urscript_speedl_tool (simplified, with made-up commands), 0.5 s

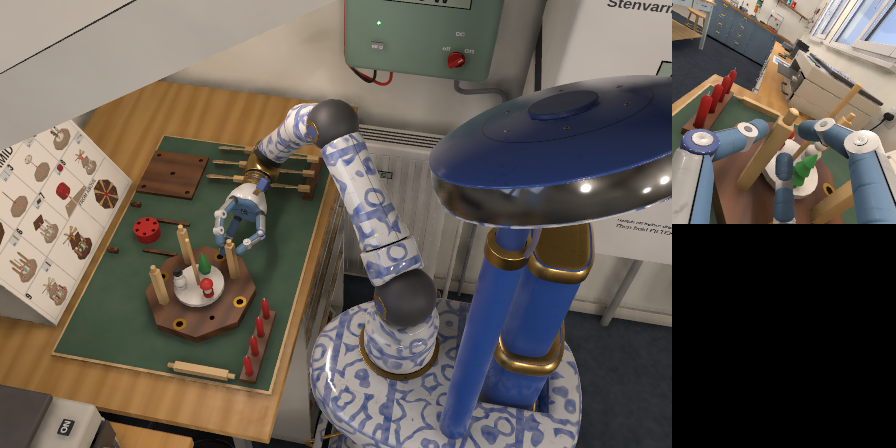R -220 1136 889, -28 10 -96, -96 0 28, 32, tips 0 -25 146, 20 12 146, -20 12 146. Base. Camera 2062, 0 77 64, 100 0 0

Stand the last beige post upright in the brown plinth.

speedl(in_tool([0.049, 0.000, -0.063, -0.10, -0.24, 0.29]), a=5)
rq_move(196)
set_thumb([0.000, 0.000, 0.000])
set_index([0.000, 0.000, 0.000])
set_middle([-0.003, 0.000, 0.002])
set_base([0.000, 0.000, 0.000])
